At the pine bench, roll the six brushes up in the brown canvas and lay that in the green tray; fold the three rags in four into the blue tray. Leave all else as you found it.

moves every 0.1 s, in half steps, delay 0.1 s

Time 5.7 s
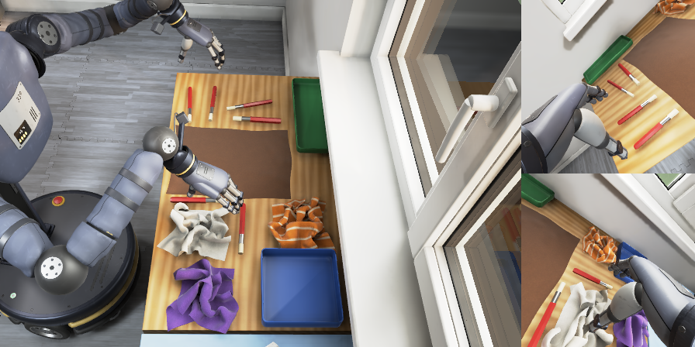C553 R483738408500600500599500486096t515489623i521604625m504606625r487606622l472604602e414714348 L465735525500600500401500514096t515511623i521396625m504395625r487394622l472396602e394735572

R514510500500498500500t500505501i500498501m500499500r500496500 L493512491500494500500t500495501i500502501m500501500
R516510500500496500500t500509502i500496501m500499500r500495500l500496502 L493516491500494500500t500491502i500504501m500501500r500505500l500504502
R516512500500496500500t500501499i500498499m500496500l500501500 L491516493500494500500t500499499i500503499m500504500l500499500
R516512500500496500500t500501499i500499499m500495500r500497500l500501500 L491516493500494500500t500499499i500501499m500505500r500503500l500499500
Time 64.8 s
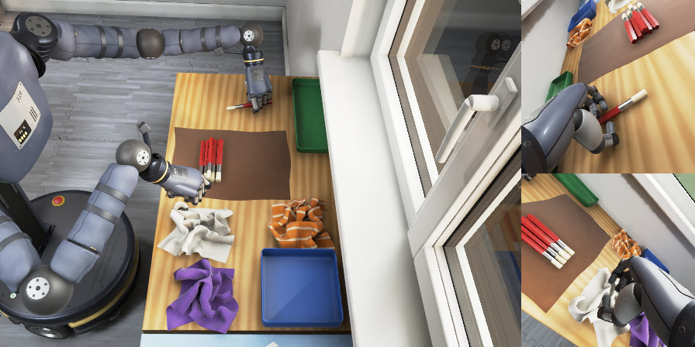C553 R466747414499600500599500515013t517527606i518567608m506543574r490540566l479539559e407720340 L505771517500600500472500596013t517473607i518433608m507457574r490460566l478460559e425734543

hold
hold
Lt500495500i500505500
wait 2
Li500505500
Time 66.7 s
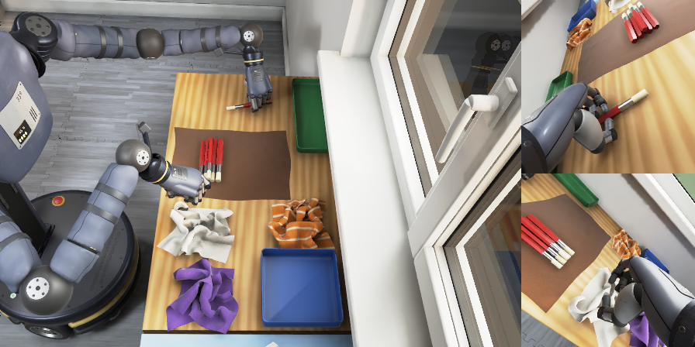C553 R466747414500600500599500515013t517527606i518567608m506543574r490540566l479539559e407720340 L505771517500600500472500596003t518467606i519442608m507456567r490460560l479460554e425734543

L500492500
L498488500500502498500
L498484500t500496499m500500499r500498499
L500482500
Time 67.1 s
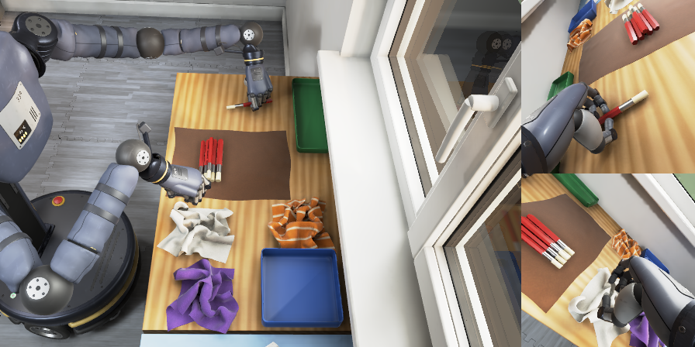C553 R466747414499600500599500515013t517527606i518567608m506543574r490540566l479539559e407720340 L505770517500600500473501596003t518466606i518442607m507455565r490459558l478459552e425734544

L500480498
L500482498
L500484500
L500484502
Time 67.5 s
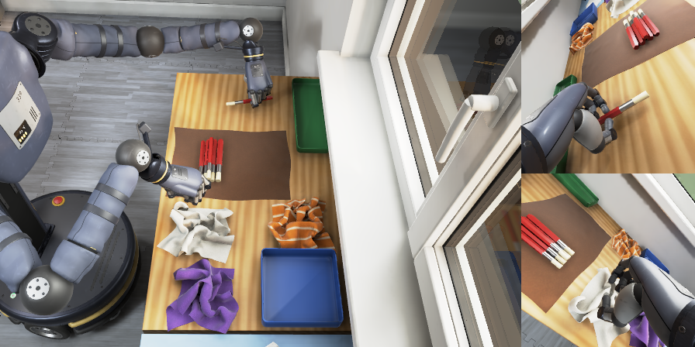C553 R466747414499600500599500515013t517527606i518567608m506543574r490540566l479539559e407720340 L505766517501600500473501596003t517466607i518442607m507456564r490457557l478459552e425733544

L498482498502496500500
L495484490502494502500
L490488481502488502500
L487490469504480502500
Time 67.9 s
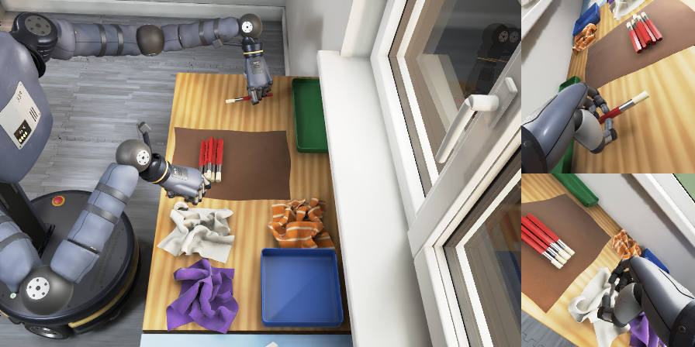C553 R466747414499600500599500515013t517527606i518567608m506543574r490540566l479539559e407720340 L505762516500600500471500596003t517466607i518442607m507456564r490457557l478459552e425732545

L482494462504474502500
L479494456504470502500
L479494454504468502500
L479494454502470502500
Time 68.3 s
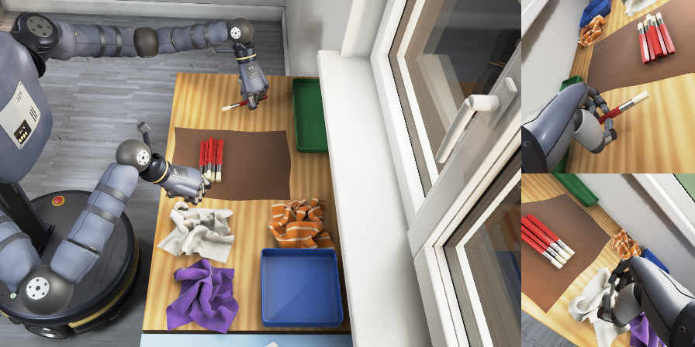C553 R466747414499600500599500515013t517527606i518567608m506543574r490540566l479539559e407720340 L501761509499600504454496588003t517466607i518442607m507456564r490457557l478459552e421737547

L479496456502470504500
L479496456504470504500
L479496454504470504500
L479494454502468504500
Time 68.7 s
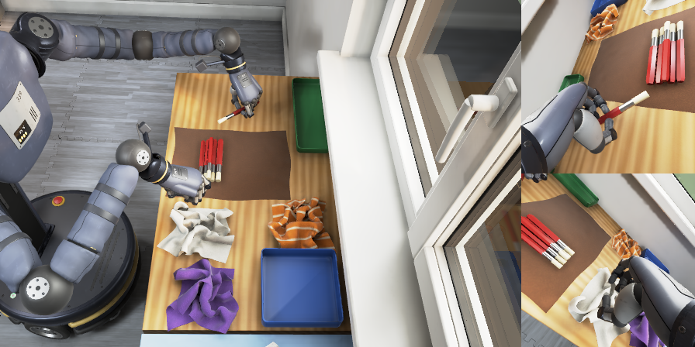C553 R466747414499600500599500515013t517527606i518567608m506543574r490540566l479539559e407720340 L496760499496600506434493575003t517466607i518442607m507456564r490457557l478459552e419740547

L479494456503468506500
L479494456503470506500
L481494456502470504500
L481494456502470504500
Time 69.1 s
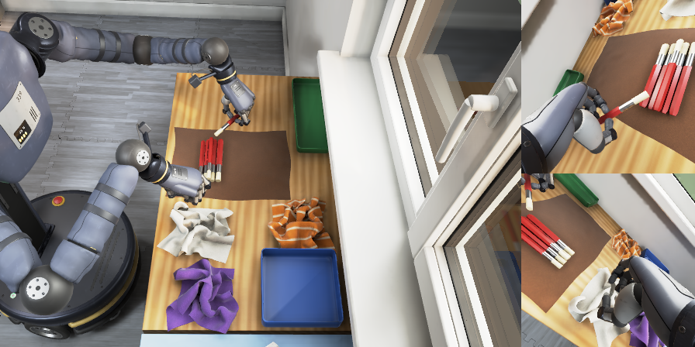C553 R466747414499600500599500515013t517527606i518567608m506543574r490540566l479539559e407720340 L491758489491599507419488557003t517466607i518442607m507456564r490457557l478459552e420742544

L479494456503470506500
L479496456503470506500
L479496456503470506500
L479494456503470506500
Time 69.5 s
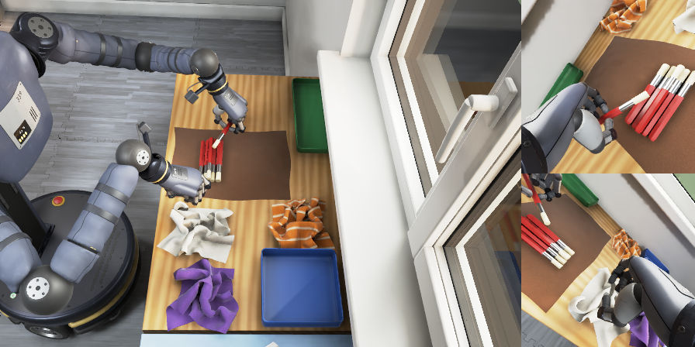C553 R466747414499600500599500515013t517527606i518567608m506543574r490540566l479539559e407720340 L487757479486599506408485537003t517466607i518442607m507456564r490457557l478459552e423743537

L479494456501470506500
L481498458501472506500
L484502462501474506500
L486506465501478506500e513494470
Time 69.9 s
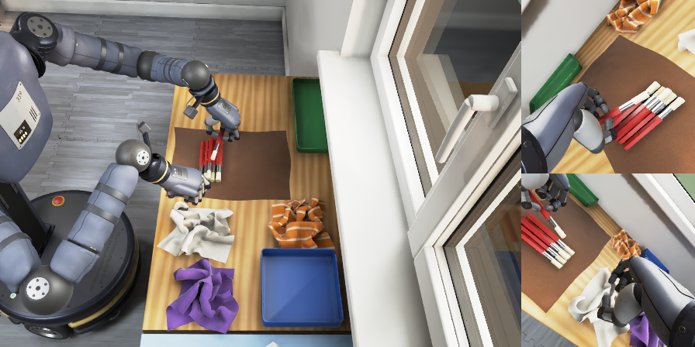C553 R466747414499600500599500515013t517527606i518567608m506543574r490540566l479539559e407720340 L482756469480598503403480515003t517466607i518442607m507456564r490457557l478459552e427744528

L491510471501482506500e512488483
L494512479501486506500e511490489
L494514485501490506500e505498491
L497516492
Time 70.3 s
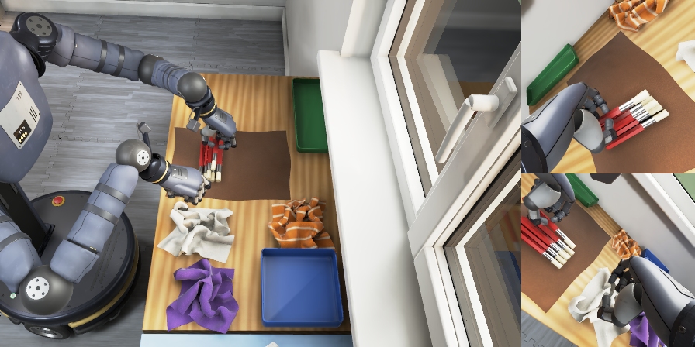C553 R466747414499600500599500515013t517527606i518567608m506543574r490540566l479539559e407720340 L480758463476597500403476501003t517466607i518442607m507456564r490457557l478459552e429743524

L500516498
L500516500
L500512500
L500510500
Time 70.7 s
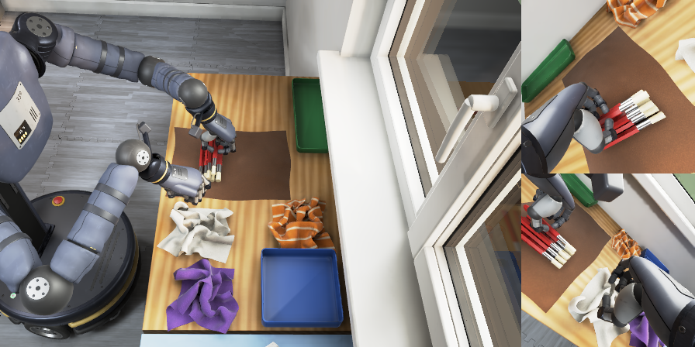C553 R466747414500600500599500515013t517527606i518567608m506543574r490540566l479539559e407720340 L479762462474597500403474499003t517466607i518442607m507456564r490457557l478459552e429744523

hold
hold
hold
L500500500500498500500
L500502500500496500500
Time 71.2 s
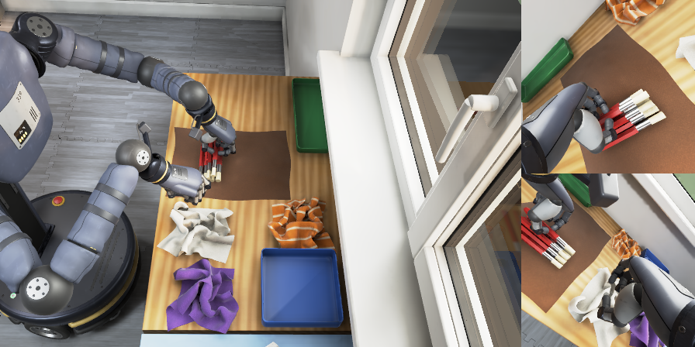C553 R466747414499600500599500515013t517527606i518567608m506543574r490540566l479539559e407720340 L479763462474597500403474499003t517466607i518442607m507456564r490457557l478459552e429744523

L500504502498496500500
L500504502498494500500
L500504502
L500502500500498500500
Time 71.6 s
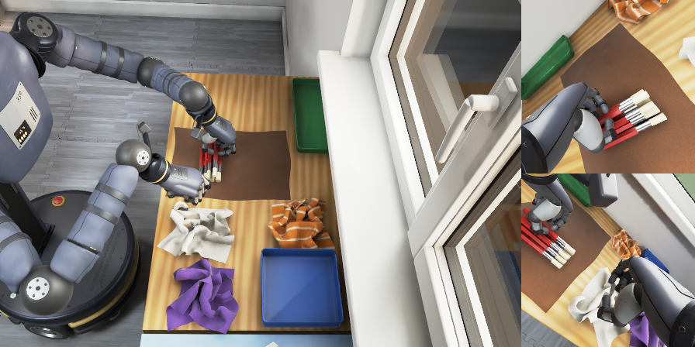C553 R466747414499600500599500515013t517527606i518567608m506543574r490540566l479539559e407720340 L480764462474597498403474495003t517466607i518442607m507456564r490457557l478459552e428745523

L500500500500498500500
hold
hold
Lt500498499i500502500
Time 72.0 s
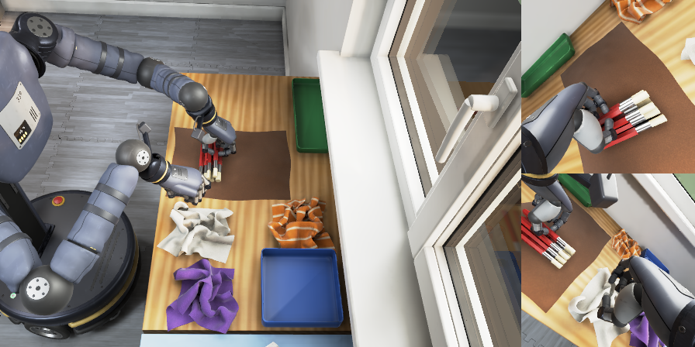C553 R466747414499600500599500515013t517527606i518567608m506543574r490540566l479539559e407720340 L480764462474597498404474494003t517466607i518442607m507456564r490457557l478459552e428745523

Lt501500500i500501500
Lt500502500i500499500
Lt500503500i500497499
Lt500504499i500496499
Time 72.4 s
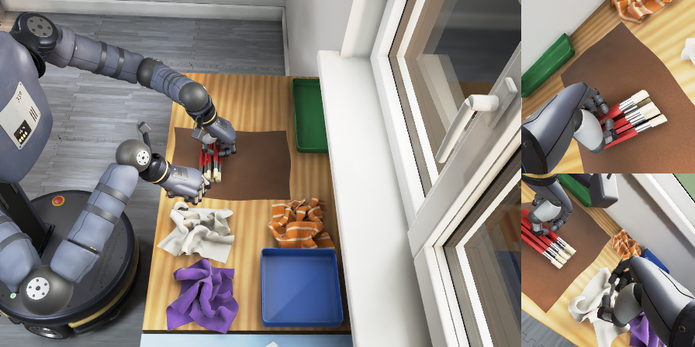C553 R466747414499600500599500515013t517527606i518567608m506543574r490540566l479539559e407720340 L480764462474597498404474494005t518468607i518441608m507456564r490457557l478459552e428745523

Lt500504500i499494500m500500502r500500502l500500502
Lm500501506r500502504
Lt500501500m500501507r500500504l500502505
Lm500500506r500502505
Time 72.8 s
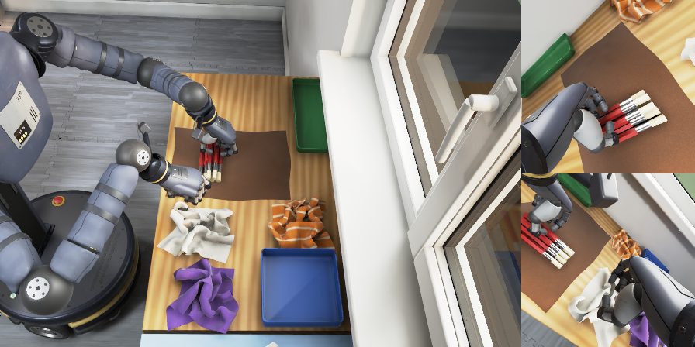C553 R466747414499600500599500515013t517527606i518567608m506543574r490540566l479539559e407720340 L480764462474597498404474494011t518472607i518435608m507456568r490458560l478459554e428745523

Lm499500504r500501505l500500503
Ll501500502
Ll501500502
Lm500500501r500500501
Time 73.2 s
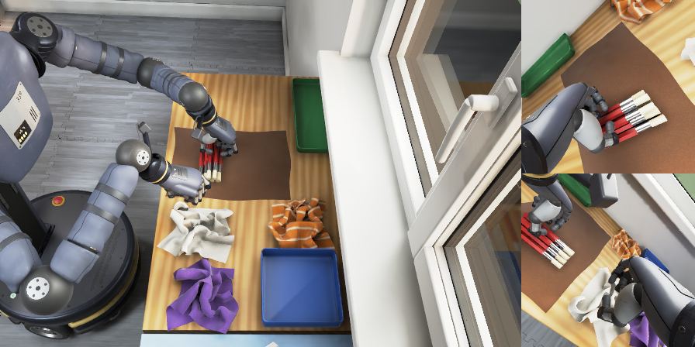C553 R466747414499600500599500515013t517527606i518567608m506543574r490540566l479539559e407720340 L480764462474597498404474494012t518472606i517435608m506457573r490460565l479461558e428745523

R500494498 L500496500
R500482498e498482498 L500482500e500480502
R500466500e498464498 L500464500e500462502
R498454502e500456500 L500454500e500454500
R498450500e500454500 L498452500e502456500
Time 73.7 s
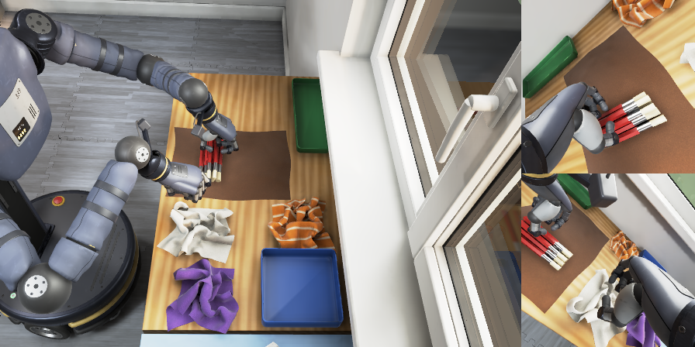C553 R466743414500600501599500515013t517527606i518567608m506543574r490540566l479539559e407716340 L480760462474597498404474494012t518472606i517435608m506457574r490460566l479461559e428741523

R500452500e500456500 L500454500e502458500
R500464500e500462500 L500462500e500462500
R500478500e498474498 L500478500e496472500
R500494500
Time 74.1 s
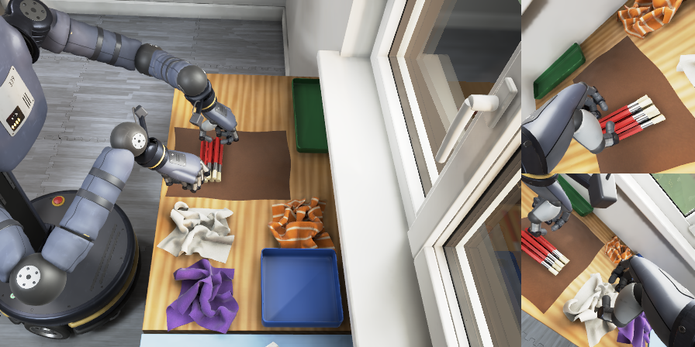C553 R466733414500600500599500515013t517527606i518567608m506543574r490540566l479539559e407706340 L480750462474597498404474494012t518472606i517435608m506457574r490460566l479461559e429731523

hold
hold
hold
hold
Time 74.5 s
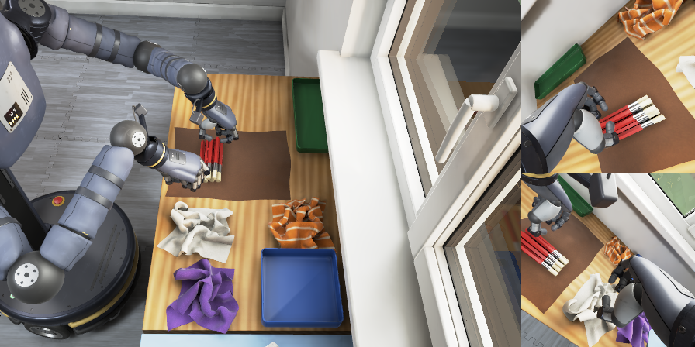C553 R466732414499600500599501515013t517527606i518567608m506543574r490540566l479539559e407705340 L480750462474597498404474494012t518472606i517435608m506457574r490460566l479461559e428730523

Lt500500501i500499502m500500501
Lt500506509i499491511m500501510r500500503l500501502
Lt500520517i498477517m499488533r499499525l501502515
Lt499532516i501469514m498458547r496474551l499490538
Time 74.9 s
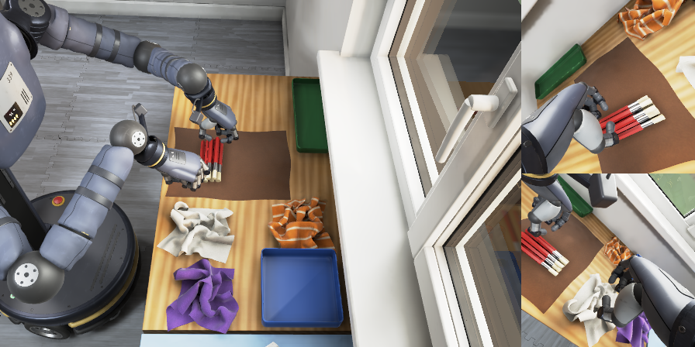C553 R466732414499600500599500515013t517527606i518567608m506543574r490540566l479539559e407705340 L480749462474597498404474494014t518473609i517432612m506457577r490460567l479461560e428730523

Lt498531508i504474506m498444539r496448551l494459546
Lt498521500i503487500m499455517r498437528l492438528
Lt498510498i503492498m500476502l494449506
Lt499504499m500487499r501480498l498472494
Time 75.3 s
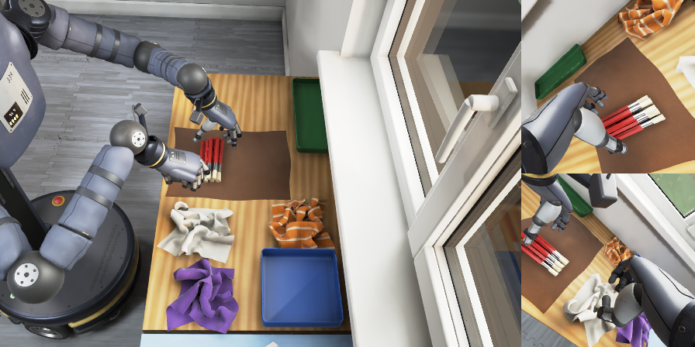C553 R466732414500600500599500515013t517527606i518567608m506543574r490540566l479539559e407705340 L480749462474597498404474494091t516508624i519399625m504406626r486414624l474425609e428730523

Lr501493499l500489495
Rt500499501i500501501 Li501499500
Rt501495507i499507509m499501508r500499503l500500501
Rt501483516i500520517m498510530r500497518l502496509
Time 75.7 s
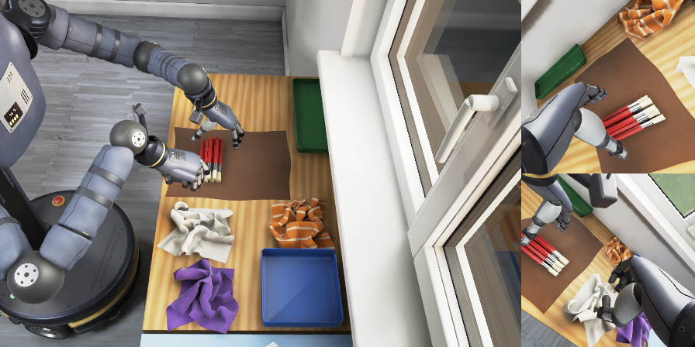C553 R466732414499600500599500515013t517527606i517567608m506543574r490540566l479539559e407705340 L480749462474597498404474494096t515512623i521394624m504394625r488393622l472398603e428730523

Rt499470517i501532515m498538547r497518546l500505534
Rt499469510i503526507m498559540r496556552l495534547
Rt499478501i504514500m499552520r496562536l492565532
Rt498489498i503506498m500526503r500548509l493553512
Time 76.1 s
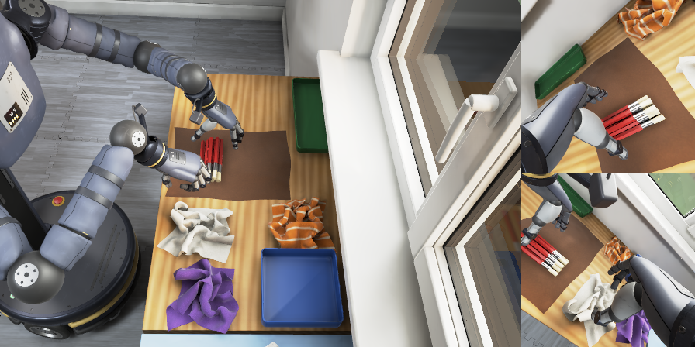C553 R466732414499600500599500515075t517499625i518599626m504576622r488557613l479544594e407705340 L480749462474597498404474494096t515512623i521394624m504394625r488393622l472398604e428730523

Ri502504499m500510500r501520498l498530496
Rr501509498l500510496
Rm500503500l500507496
R498500500500500498500t500501500m500500499 L498500502i500501500
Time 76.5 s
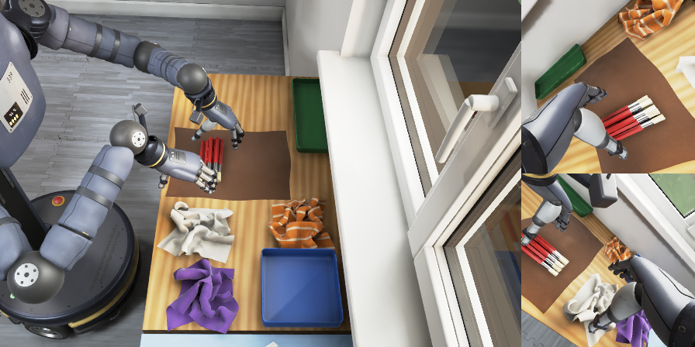C553 R466732414499600500599500515096t515488623i521606624m504605626r487605622l473600605e407705340 L480749462474597498404474494096t515512623i521394624m504394625r488393622l472398604e428730523

R494504505501500494500 L492498505502500496500
R487508507501500490500t500503501r500498500l499502499 L483498510501502490500t500498500i500501500m500502500r500502500l500498499
R477514515502500484500t500501500i500498500m500499500 L472498517500504482500t500499500
R470520521503502475500t500503501i500496501m500497500r500497500l499501500 L462500524501504474500t500498501i500502501m500501500r500503500l500499500
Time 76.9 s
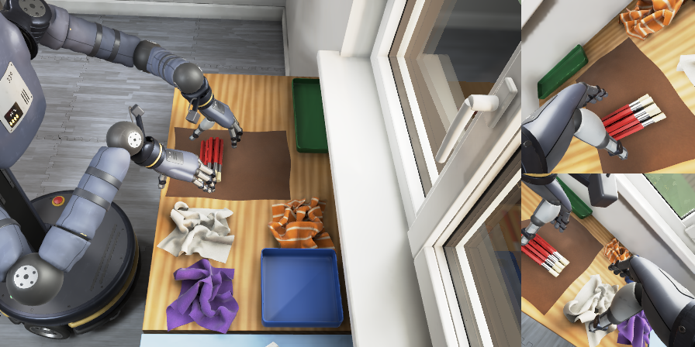C553 R465733415504600501599496515096t515489623i521606624m504605625r487606622l473601604e406707340 L478749463478598499403478495096t515511623i521395624m504394625r488394622l472398604e427731525

R464524524505502471500 L457498527501504470500m500502501r500501500
R461524526505502469500t500503501i500497501m500496501r500497500l500498501 L453498527501504470500t500498501i500502501m500503500r500502500l500501501
R461526526505502469500m500497500 L453498527501504470500
R463526526505502469500t500502500i500498500m500499500r500496500 L455500529501506470500t500498501i500502501m500503500r500502500l500502501
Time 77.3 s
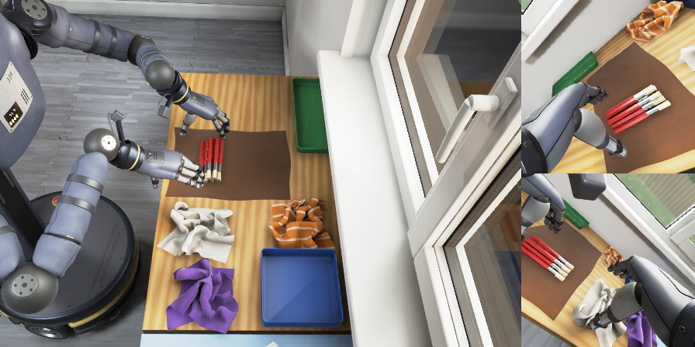C553 R458738420525597504596475514095t515492624i521602625m504602625r487603622l472602604e402714338 L470749469500600499400500498096t515510624i521397625m504397626r488396622l472397603e419735537

R465526526503502470500t500507502i500496501m500499500l500498501 L455500529501506470500t500494501m500499500
R465528526503502470500t500503500i500497500m500496500r500497500l501500500e483546512 L453500529501504470500t500497500i500502500m500502500r500503500l500501501
R465534526504502467500t500507501i500497500m500497500r500498500l500497501e479548514 L453500529501504470500t500495501i500501500m500502500
R468542524504502467500t500516501i500493501m500495500r500497500l500497502 L455502529499504470500t500489502i500505501m500506500r500503500l499500500
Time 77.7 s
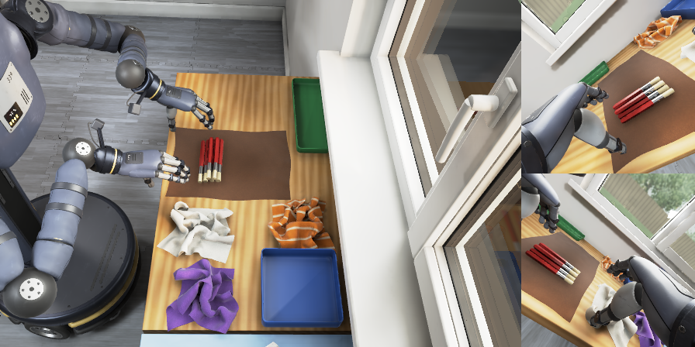C553 R451743426546588506588453511087t515497625i521598626m504600625r487599622l472600605e398725340 L461749475524597500403524501091t515504625i521399626m504398625r488399622l473401605e407737550

R474554523503500470500t500499500i500501500m500499500l500498501 L462504524499504472500t500498500i500501500m500501500
R480556520503500473500t500508500i500495500m500495500l500499501 L479502514500504484500t500493501i500504501m500502500
R489534511502500484500t500492498i500501499m500499500l500501500 Lt500507498i500499499m500499500e495490511
R498512502t500504500i500498500m500497500l500499500
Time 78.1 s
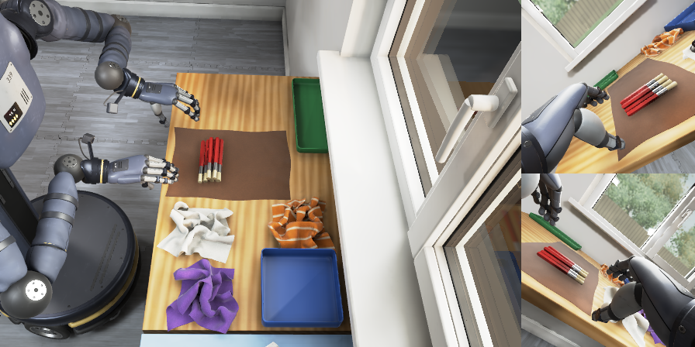C553 R445754432565575508575434509077t515503626i521594626m504596625r487596622l472597606e391737344 L453749480542591498409542504082t515499626i521402626m504402625r488401622l472401605e396735560

Rt500493499i500503499m500501500
hold
Rt500495499m500501500r500499500l500501499 L498502502t500497500i500504500m500504500r500504500l500501501
Ri499500500 L494512505500500496500t500491501i500504501m500502500l501503501
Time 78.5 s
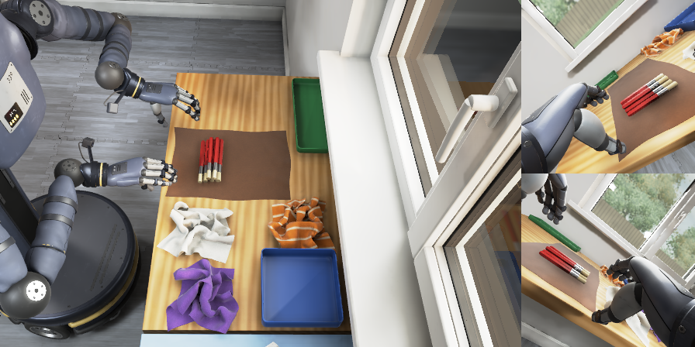C553 R445755432567574508573433509078t515501625i521594625m504594625r487596622l473593608e390738344 L454749480542591498409542504088t515505624i521402625m504402625r488401622l472401605e397734560

Ri500499500 L489524511499500490500t500497500i500502500m500503500r500502500l500501500
R500504500 L478536521498502482500m500501500l500501500
R498512502500500498500 L471546525497504476500t500501500i500498500
R496522502500500496500 L468550522499504474500t500501500i500500499
